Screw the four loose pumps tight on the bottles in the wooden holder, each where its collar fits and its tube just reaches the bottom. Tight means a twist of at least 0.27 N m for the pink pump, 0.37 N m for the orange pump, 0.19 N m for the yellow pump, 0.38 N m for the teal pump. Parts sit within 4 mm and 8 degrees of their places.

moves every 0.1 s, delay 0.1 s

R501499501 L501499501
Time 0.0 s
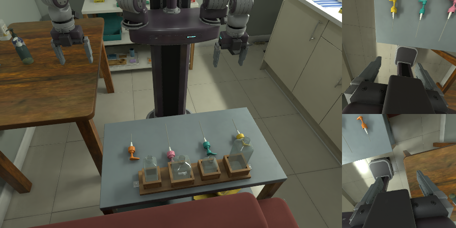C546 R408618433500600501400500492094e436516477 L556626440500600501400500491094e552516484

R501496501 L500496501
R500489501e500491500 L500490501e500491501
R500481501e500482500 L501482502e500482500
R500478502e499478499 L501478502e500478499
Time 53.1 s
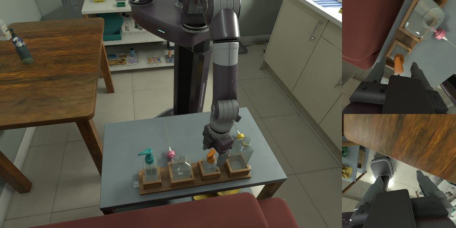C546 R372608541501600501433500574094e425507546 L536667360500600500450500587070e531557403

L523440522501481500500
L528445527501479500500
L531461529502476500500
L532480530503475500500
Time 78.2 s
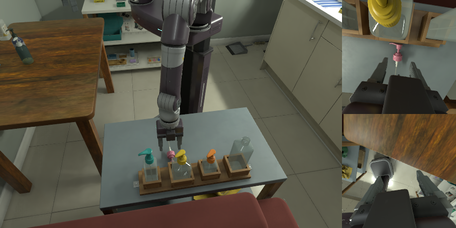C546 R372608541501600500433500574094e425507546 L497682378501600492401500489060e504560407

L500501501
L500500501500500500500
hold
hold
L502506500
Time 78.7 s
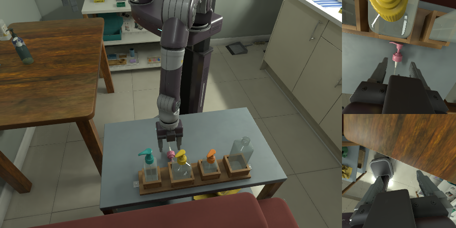C546 R372608542501600500433500574094e425507546 L497683378502600491401500486060e503561408

L504513500
L504522499
L503526498
L502523498
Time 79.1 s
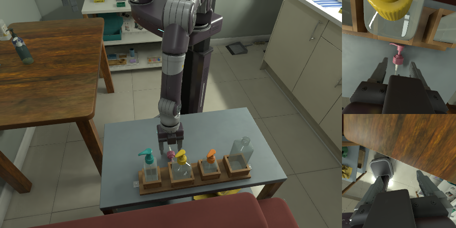C546 R372608542501600500433500574094e425507546 L498689378502600491401500486060e504566407

L501517499500500501460
L501509500500500501460
L501503501500500500460
L501499500499500500469
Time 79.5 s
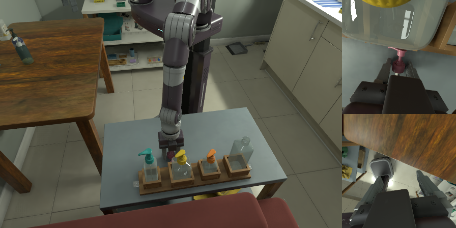C546 R372608541501600500433500574094e425507546 L498697377501600492401500486031e504574405

hold
hold
L500499501
hold
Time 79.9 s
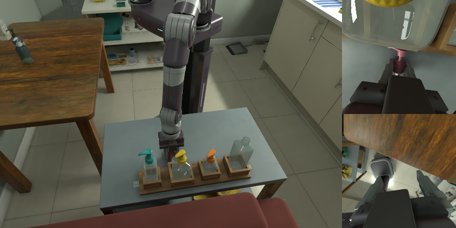C546 R372608542501600500433500574094e425507546 L498697377501600491401500486031e504574406

hold
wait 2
L501495501
L501491501500500501500
L503483501501500502500
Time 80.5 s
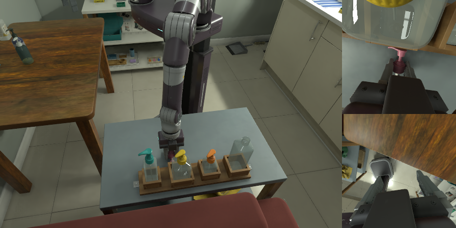C546 R372608542501600500433500574094e425507546 L498696377501600491401499486031e504574406

L506476501501499502500
L511466502501497502500
L515459503500496501500
L520451502500495500500
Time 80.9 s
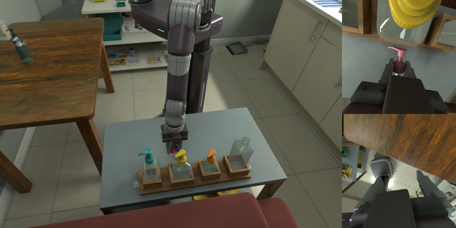C546 R372608541501600500433500574094e425507546 L501685377498600492401497483031e507564405

L524444501499494500500
L530442499496492501500
L534441496491491501500
L537441490485490501500
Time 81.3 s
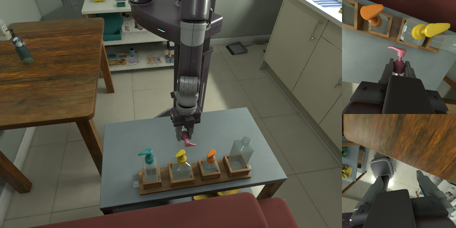C546 R372608542501600500433500574094e425507546 L512662377498599486404494474031e515543411

L538441486479490501500
L539441484474490500500
L540440483470490500500
L540440482469490498500
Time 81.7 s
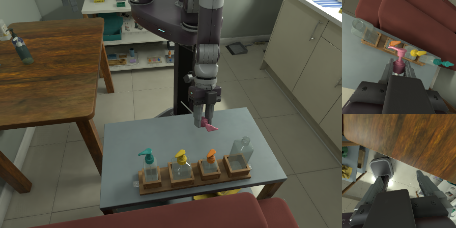C546 R372608542501600500433500574094e425507546 L526638371500590456408483465031e525524423

L540440482468491496500
L540445482469494493500
L539450483469496489500
Re500501500 L537458485470497485500e513506497
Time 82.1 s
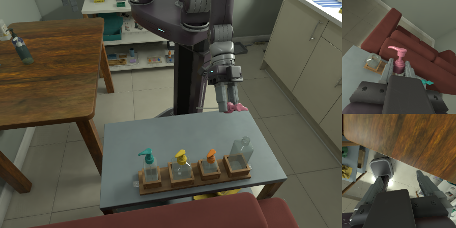C546 R372608542501600500433500574094e425507546 L542615363511562422410473465031e531516435

L535467489471498481500
L532477492472499479500
L527484496473498478500
L520491500477497480500
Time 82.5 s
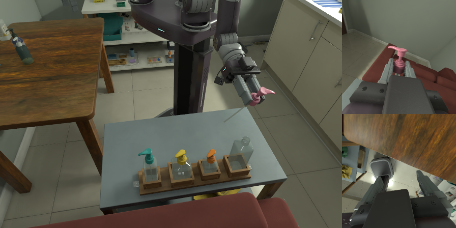C546 R372608542501600500433500574094e425507546 L556603359524523406405485472031e537521432

L515495503481497483500
L510498503486498488500
L506499503491498493500
L502499502496499497500
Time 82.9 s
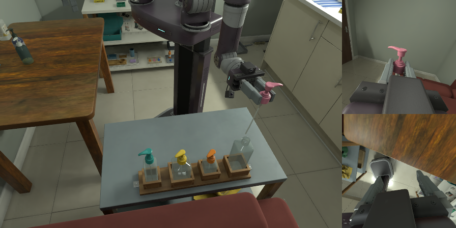C546 R372608541501600500433500574094e425507546 L562601359529494405404499471031e542536424

hold
L500499501
hold
L500501501
L500507500500500499500
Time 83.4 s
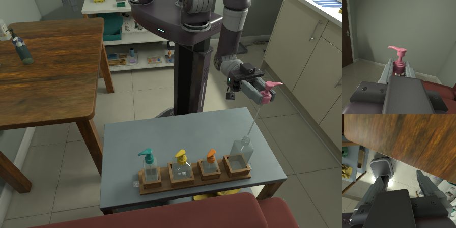C546 R372608542501600500433500574094e425507546 L562601359530492405405500470031e542538423

L500515499
L500530500
L500544501
L499554503498500499500
